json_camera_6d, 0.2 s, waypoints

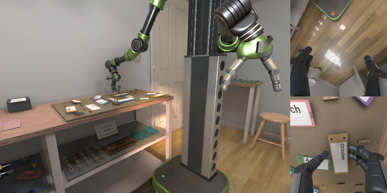R -254 -52 1304, 3 97 23, -65 -15 75, 50, tips 0 -34 146, 12 33 146, -12 33 146. L 332 -32 466, 3 98 22, 97 3 -24, 126, tips 0 75 145, 12 -74 147, -12 -74 147. Base. Camera 295, -3 -97 -22
{"right": {"position": [-0.254, -0.052, 1.304], "rotation": [-0.763, 0.166, -0.625, -0.646, -0.155, 0.748], "gripper": 0.050, "thumb": [0.000, -0.034, 0.146], "index": [0.012, 0.033, 0.146], "middle": [-0.012, 0.033, 0.146]}, "left": {"position": [0.332, -0.032, 0.466], "rotation": [0.243, -0.220, 0.945, 0.970, 0.027, -0.244], "gripper": 0.126, "thumb": [0.000, 0.075, 0.145], "index": [0.012, -0.074, 0.147], "middle": [-0.012, -0.074, 0.147]}, "base": [0.000, 0.000, 0.000]}

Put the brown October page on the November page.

{"right": {"position": [-0.254, -0.043, 1.306], "rotation": [-0.763, 0.167, -0.625, -0.646, -0.155, 0.748], "gripper": 0.050, "thumb": [0.000, -0.034, 0.145], "index": [0.012, 0.034, 0.146], "middle": [-0.012, 0.033, 0.146]}, "left": {"position": [0.332, -0.031, 0.467], "rotation": [0.230, -0.220, 0.948, 0.973, 0.023, -0.230], "gripper": 0.126, "thumb": [0.000, 0.075, 0.145], "index": [0.012, -0.074, 0.147], "middle": [-0.012, -0.074, 0.147]}, "base": [0.000, 0.000, 0.000]}
